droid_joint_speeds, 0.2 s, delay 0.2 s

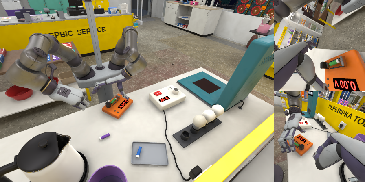R joints 7 42 44 20 82 -46, 587 -285 152, -23 25 -94, 74 68 0, 0, tips 34 53 95, 22 46 135, 5 38 103, -11 34 98. L joints -27 56 54 34 67 -121, 549 -133 87, 29 -38 -88, 63 77 -13, 106, tips 17 40 116, 32 -145 114, 5 -146 115, -21 -146 110. Camera 1084 -318 600, -63 43 -64, 54 84 2

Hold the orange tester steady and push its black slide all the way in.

[-0.07, -0.07, 0.32, 0.00, -0.26, -0.02, 1.00, -0.014, -0.006, -0.011, 0.002, 0.017, 0.004, 0.000, 0.000, 0.000, 0.000, 0.000, 0.000, 0.06, 0.05, -0.15, -0.07, 0.31, -0.15, 0.00, -0.001, -0.024, 0.014, -0.002, 0.051, 0.049, 0.000, 0.056, 0.048, 0.006, 0.055, 0.055]
